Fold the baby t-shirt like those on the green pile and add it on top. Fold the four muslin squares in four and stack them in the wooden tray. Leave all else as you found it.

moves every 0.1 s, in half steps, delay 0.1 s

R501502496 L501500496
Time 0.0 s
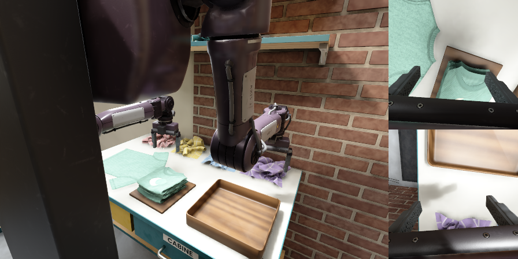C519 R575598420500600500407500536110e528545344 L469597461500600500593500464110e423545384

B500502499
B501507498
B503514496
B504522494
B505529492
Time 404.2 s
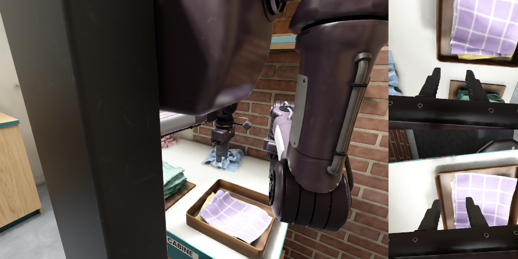C519 R570590396501600501443501418042e547547307 L529589424500600501444501417042e459547372

R544504574504500499500 L556504558503494497500
R547504579504500499500 L560504561503492497500
R547502579505500497500 L558504561503492497500
R546500576505500497500 L556502560503492497500
R545500572505500497500 L553500555503492497500
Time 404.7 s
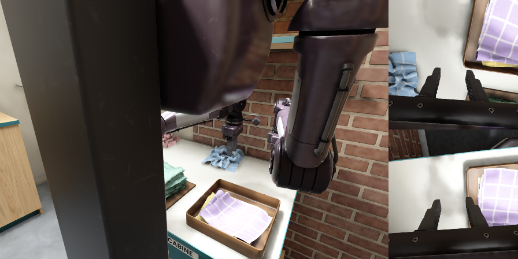C519 R581591417503600503443504418042e554544326 L543590440502600503449504414042e472543384

R537500560 L545502547503494497500
R527502543504500499500 L535502535503496497500
R513502522 L519500517
hold
hold
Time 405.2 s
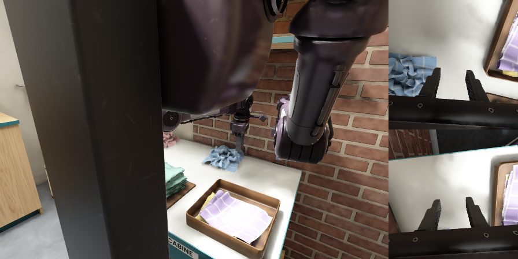C519 R590591432504600506443507418042e560538340 L553591452504600505454507411042e481538393

hold
hold
hold
hold
L500502498
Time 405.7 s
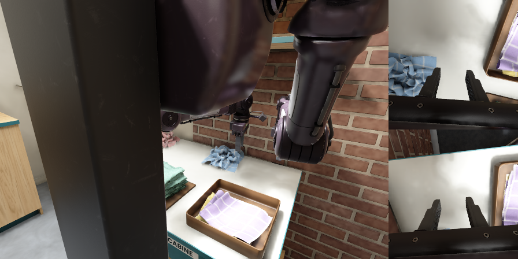C519 R590591431504600506443507418042e560539340 L553591452504600506454507412042e481538393

L501502496
hold
hold
R499502498
B501502500
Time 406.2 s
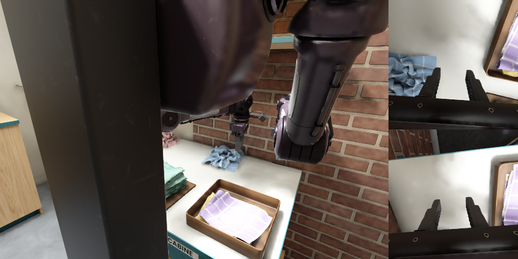C519 R590591431504600506443508418042e560539339 L552591452504600506454507412042e481538393

B503510500
B506521499
B509532499
B512540499
B514547499
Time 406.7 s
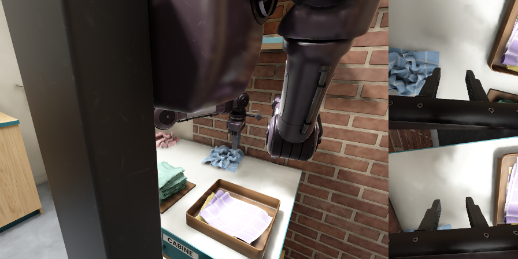C519 R585591437504600506443508418042e554538346 L548590458504600506454507412042e475538400

B516551499
B516553499
B516553498
B515550498
B513545499
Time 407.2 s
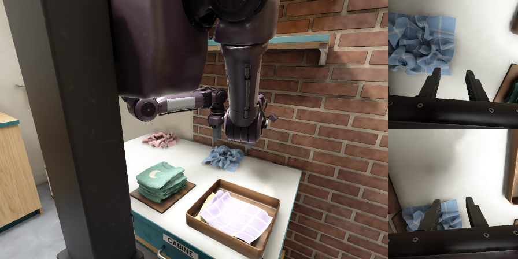C519 R566591461504600506443507418042e535539369 L529591481504600506453507412042e457538423

B511539499
B509530499
B506520500
B503509500
hold
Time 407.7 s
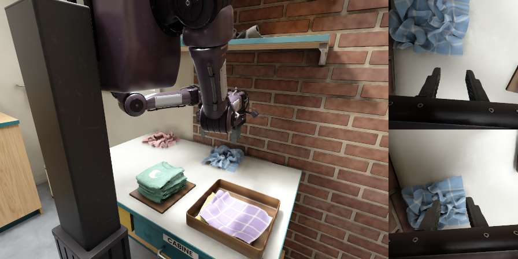C519 R553591476504600506442507419042e522539384 L516591497504600506453507412042e444538439

hold
hold
hold
hold
hold
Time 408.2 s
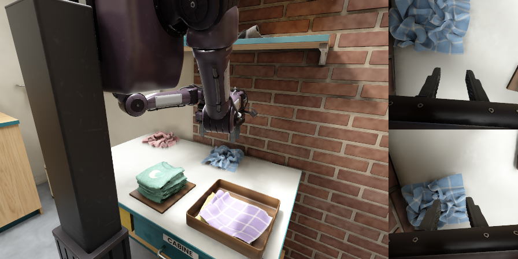C519 R552591477505600506442507419042e522538386 L515591498505600505453507412042e443538439

hold
hold
hold
R499500496
R500506498 L500508500
